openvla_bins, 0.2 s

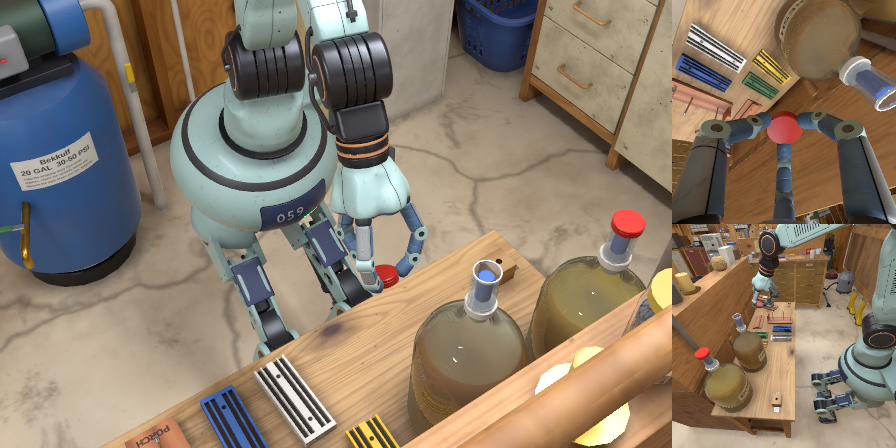R 55 58 947, 15 89 44, 68 23 -69, 34, tips 0 -25 145, 22 13 145, -22 12 145. Base. Camera 1094, -1 -66 -75

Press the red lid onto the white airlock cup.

148 106 98 126 141 128 34 128 128 128 128 128 128 128 128 128 128 128 128
